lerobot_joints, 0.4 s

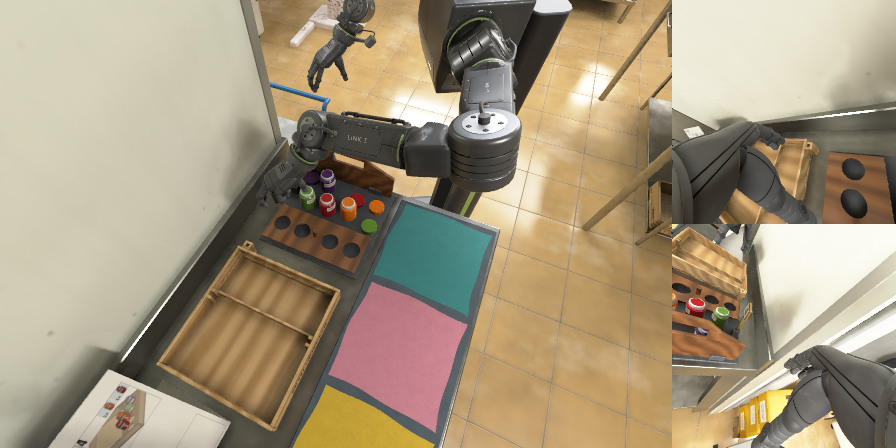R joints 137 12 -139 140 45 -43 124, 378 -29 222, 0 0 -100, 92 39 0, 81, tips 13 -10 103, 18 89 104, 3 90 105, -11 90 102, -24 88 86. L joints 135 72 -147 119 58 -56 74, 498 361 221, 0 0 -100, -95 -30 0, 81, tips 13 9 103, 20 -88 104, 5 -89 105, -8 -34 56, -18 -33 51. Torso joints 844. Base. Camera 381 839 857, 0 -53 -85, -100 5 -3
{"right_j1.pos": 137.2, "right_j2.pos": 12.3, "right_j3.pos": -138.9, "right_j4.pos": 140.4, "right_j5.pos": 45.1, "right_j6.pos": -43.3, "right_j7.pos": 123.9, "right_grip.pos": 100, "right_thumb_x.pos": 12.5, "right_thumb_y.pos": -10.4, "right_thumb_z.pos": 103.3, "right_index_x.pos": 17.7, "right_index_y.pos": 89.0, "right_index_z.pos": 104.3, "right_middle_x.pos": 3.3, "right_middle_y.pos": 89.6, "right_middle_z.pos": 105.3, "right_ring_x.pos": -10.5, "right_ring_y.pos": 89.9, "right_ring_z.pos": 102.2, "right_little_x.pos": -23.7, "right_little_y.pos": 87.9, "right_little_z.pos": 85.8, "left_j1.pos": 134.9, "left_j2.pos": 72.0, "left_j3.pos": -146.9, "left_j4.pos": 118.7, "left_j5.pos": 57.6, "left_j6.pos": -56.1, "left_j7.pos": 73.8, "left_grip.pos": 100, "left_thumb_x.pos": 12.8, "left_thumb_y.pos": 9.4, "left_thumb_z.pos": 103.4, "left_index_x.pos": 19.6, "left_index_y.pos": -87.8, "left_index_z.pos": 104.4, "left_middle_x.pos": 5.4, "left_middle_y.pos": -88.8, "left_middle_z.pos": 105.2, "left_ring_x.pos": -8.3, "left_ring_y.pos": -33.7, "left_ring_z.pos": 55.8, "left_little_x.pos": -17.5, "left_little_y.pos": -32.9, "left_little_z.pos": 50.5, "t1.pos": 844.2, "forward.pos": 0.0, "left.pos": 0.0, "turn_left.pos": 0.0}

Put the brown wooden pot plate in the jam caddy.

{"right_j1.pos": 137.3, "right_j2.pos": 12.3, "right_j3.pos": -138.8, "right_j4.pos": 140.4, "right_j5.pos": 45.3, "right_j6.pos": -43.3, "right_j7.pos": 123.9, "right_grip.pos": 100, "right_thumb_x.pos": 12.5, "right_thumb_y.pos": -10.3, "right_thumb_z.pos": 103.3, "right_index_x.pos": 17.8, "right_index_y.pos": 89.0, "right_index_z.pos": 104.3, "right_middle_x.pos": 3.3, "right_middle_y.pos": 89.6, "right_middle_z.pos": 105.3, "right_ring_x.pos": -10.6, "right_ring_y.pos": 89.9, "right_ring_z.pos": 102.2, "right_little_x.pos": -23.7, "right_little_y.pos": 87.8, "right_little_z.pos": 85.8, "left_j1.pos": 126.8, "left_j2.pos": 76.7, "left_j3.pos": -140.9, "left_j4.pos": 121.5, "left_j5.pos": 51.7, "left_j6.pos": -57.9, "left_j7.pos": 75.0, "left_grip.pos": 87, "left_thumb_x.pos": 12.7, "left_thumb_y.pos": -5.1, "left_thumb_z.pos": 106.4, "left_index_x.pos": 19.6, "left_index_y.pos": -80.0, "left_index_z.pos": 106.4, "left_middle_x.pos": 5.4, "left_middle_y.pos": -81.7, "left_middle_z.pos": 105.7, "left_ring_x.pos": -8.3, "left_ring_y.pos": -33.8, "left_ring_z.pos": 54.3, "left_little_x.pos": -17.6, "left_little_y.pos": -32.9, "left_little_z.pos": 49.9, "t1.pos": 843.6, "forward.pos": 0.0, "left.pos": 0.0, "turn_left.pos": 0.0}
